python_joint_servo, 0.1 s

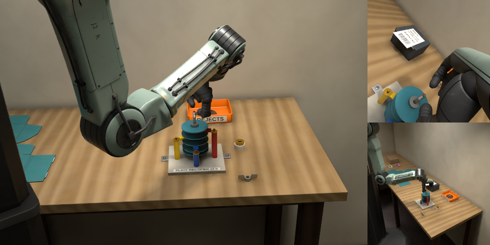R joints -12 0 109 36 -92 -61, 447 213 1000, 0 4 -100, 17 99 4, 20, tips 22 28 129, 23 83 131, 8 52 89, -13 48 79. Torso joints 840. Base. Camera -135 -673 1528, 46 76 -47, 84 -54 -5
arm.servo_j([-0.213, 0.008, 1.896, 0.632, -1.610, -1.066])
arm.gripper.move(0.020)
arm.move_thumb(0.022, 0.028, 0.129)
arm.move_index(0.023, 0.083, 0.131)
arm.move_middle(0.008, 0.052, 0.089)
arm.move_ring(-0.013, 0.048, 0.079)
torso.move(0.840)
base.move(0.000, 0.000, 0.000)

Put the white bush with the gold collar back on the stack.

arm.servo_j([-0.184, 0.069, 1.845, 0.637, -1.622, -1.092])
arm.gripper.move(0.023)
arm.move_thumb(0.022, 0.026, 0.129)
arm.move_index(0.022, 0.085, 0.131)
arm.move_ring(-0.013, 0.048, 0.080)
